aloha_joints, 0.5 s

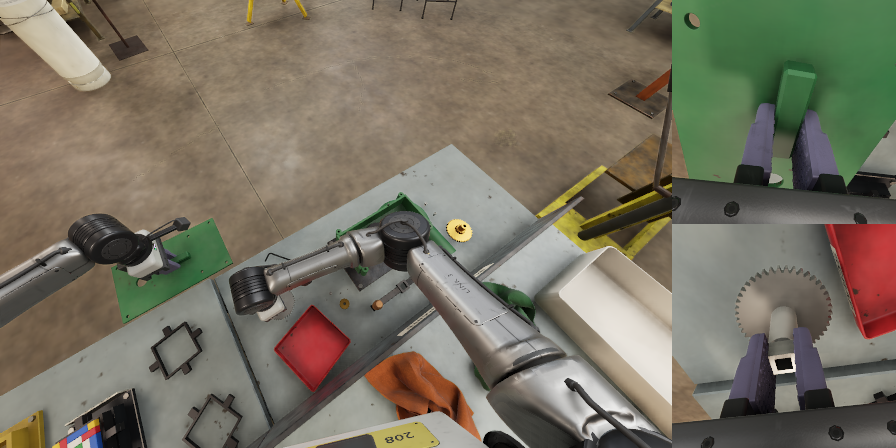R joints 61 -3 -94 100 61 -92 -10, 319 139 128, 0 0 -100, -92 -39 0, 18. L joints 81 69 -98 111 80 -76 -24, 446 382 194, 0 0 -100, -92 -38 0, 18. Torso joints 406. Base. Camera 220 -11 753, 42 -8 -90, -18 -98 0
[1.406, 1.213, -1.709, 1.944, 1.404, -1.321, -0.424, 0.19, 1.070, -0.049, -1.644, 1.740, 1.070, -1.613, -0.170, 0.19, 0.406, 0.000, 0.000, 0.000]

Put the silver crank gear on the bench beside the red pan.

[1.409, 1.214, -1.707, 1.943, 1.408, -1.324, -0.427, 0.00, 0.993, -0.064, -1.714, 1.624, 0.989, -1.516, -0.221, 0.00, 0.406, 0.000, 0.000, 0.000]
